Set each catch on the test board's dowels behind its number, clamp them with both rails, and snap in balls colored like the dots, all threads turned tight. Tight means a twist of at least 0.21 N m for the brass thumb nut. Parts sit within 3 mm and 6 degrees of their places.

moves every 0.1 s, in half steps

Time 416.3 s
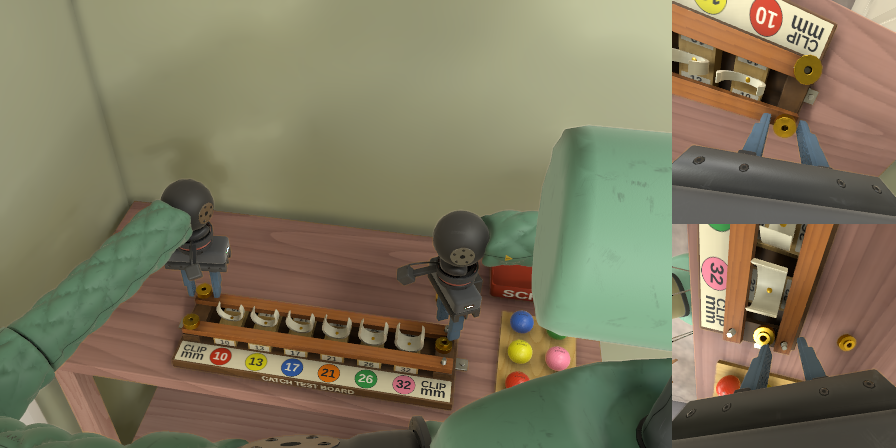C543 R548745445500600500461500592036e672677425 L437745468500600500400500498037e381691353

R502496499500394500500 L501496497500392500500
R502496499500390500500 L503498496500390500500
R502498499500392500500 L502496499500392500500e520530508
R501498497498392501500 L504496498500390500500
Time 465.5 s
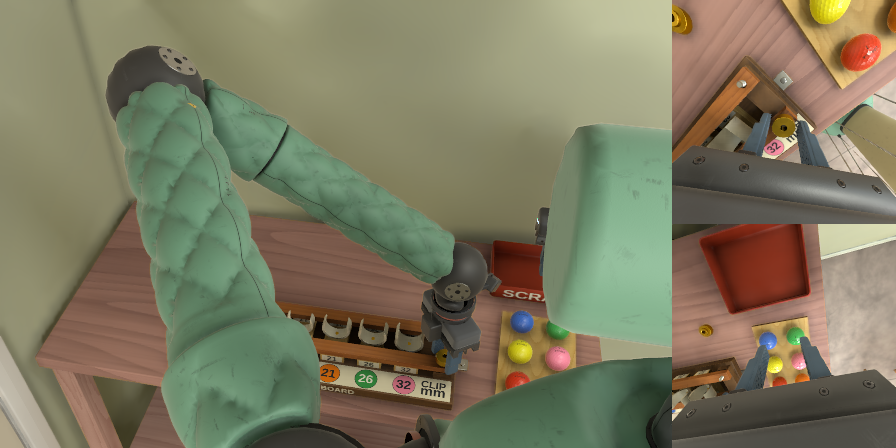C543 R597726459500600500598500480044e706684396 L545745428500600500544500410037e444614428

L499498498500394500500e488532499
L497500499500388500500
L497498499500388500500e480534496
L498498496500388500500
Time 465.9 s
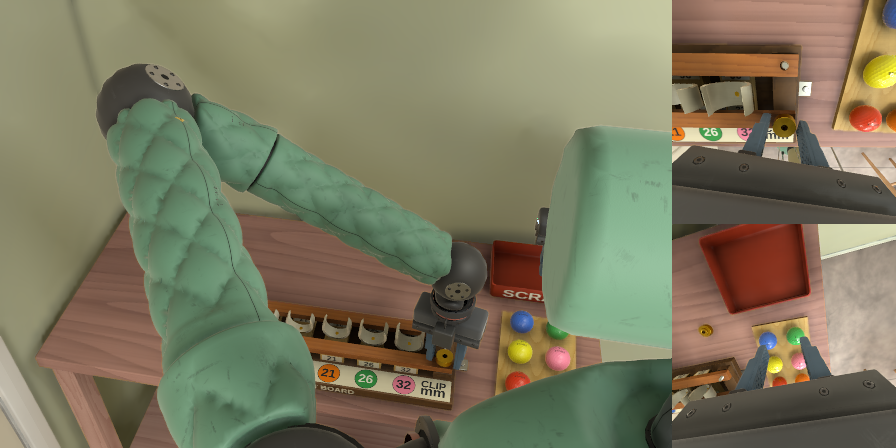C543 R597726459500600500598500480044e706684396 L545745428500600500591500460037e440620427

L499498498500388500500e487536497
L499498498500388500500
L498498496500388500500
L498498496500388500500e487534495
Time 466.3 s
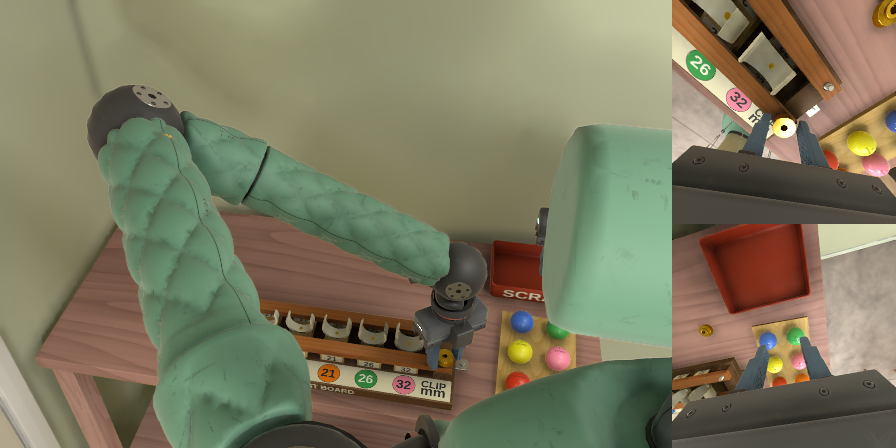C543 R597726459500600500598500480044e706684396 L545745428500600500587500549037e436627426

L499498498500386500500
L499498498501386502500
L498498496501386502500e486542494
L499498498500386500500e486534494
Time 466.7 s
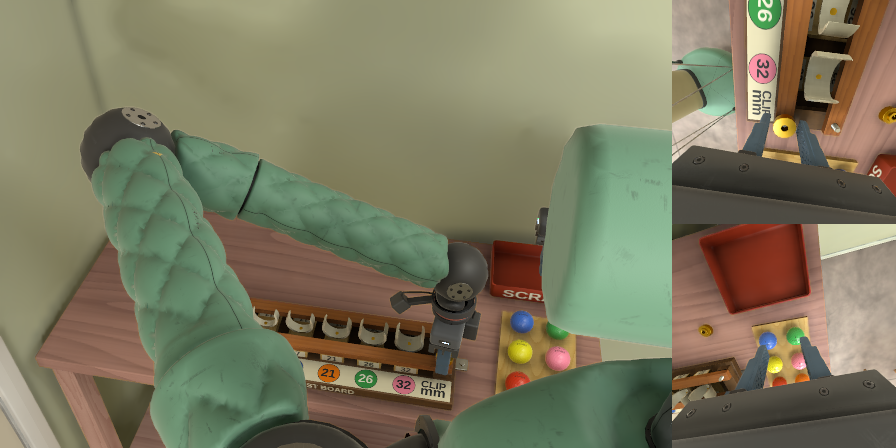C543 R597726459500600500598500480044e706684396 L545745428499600500520500598037e432634424

L499498498500390500500
L496498497500388500500
L498498496502388499500e487540491
L499498498500384500500
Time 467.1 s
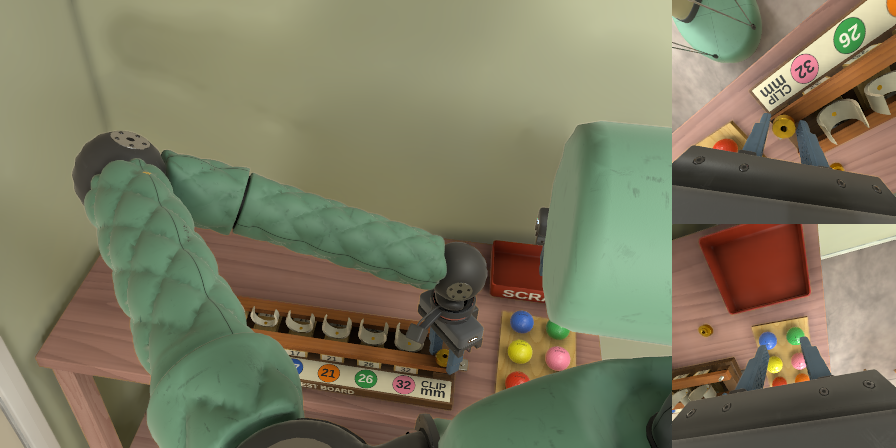C543 R597726459500600500598500480044e706684396 L545745428500600500441500581037e429641422

L499498498500388500500e492536493
L499498498500388500500
L498498496500386500500
L498498496500388500500e490540489
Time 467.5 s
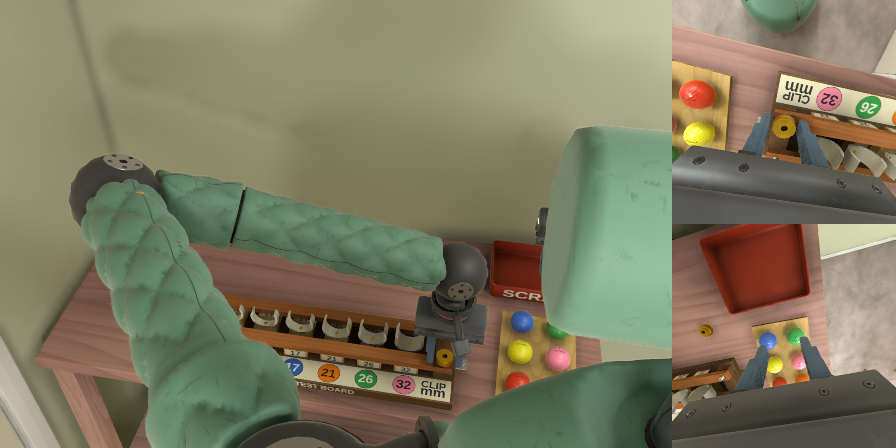C543 R597726459500600500598500480044e706684396 L545745428500600500401500511037e426649420

L498498496500388500500
L499498498500388500500e495540489
L499498498500388500500
L499498498503394501482e495538489
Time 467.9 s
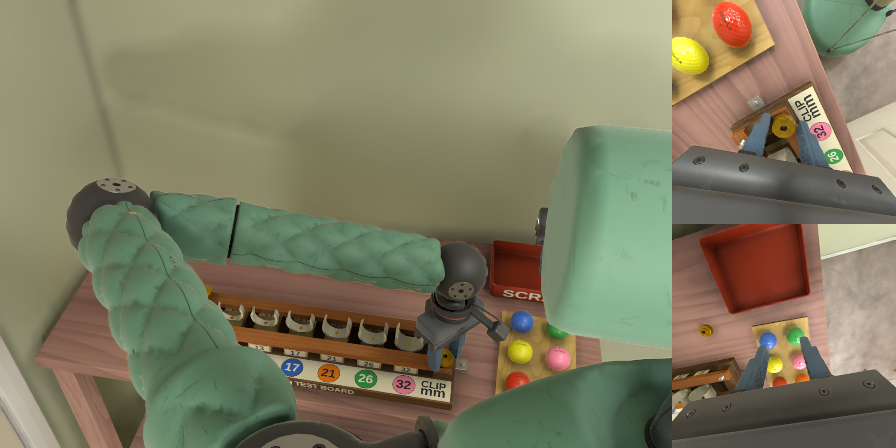C543 R597726459500600500598500480044e706684396 L545745428500600499426500433037e424657417

L496498497503438501500
L498498496500490500500
L498498496500544500500
L498498496500584500500e511472513
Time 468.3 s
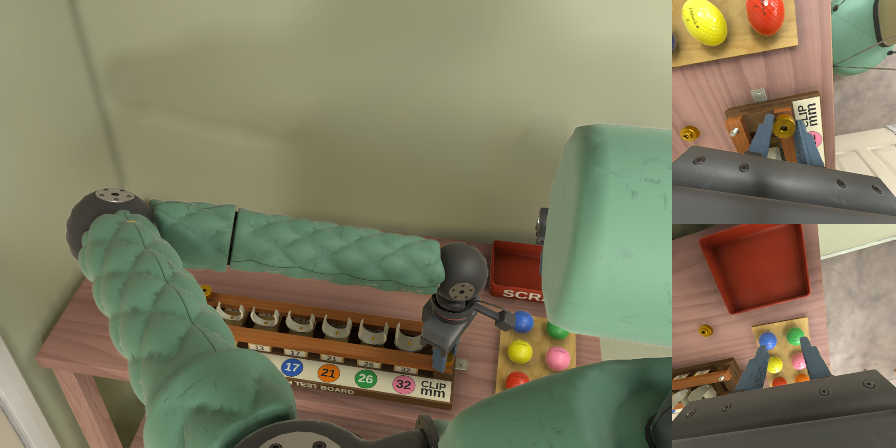C543 R597726459500600500598500480044e706684396 L545746428500600500436500423029e423659417

L498498496500606500500
L498498496500612500500e514462515
L498498496500614500500
L498498496500616500500e513464513
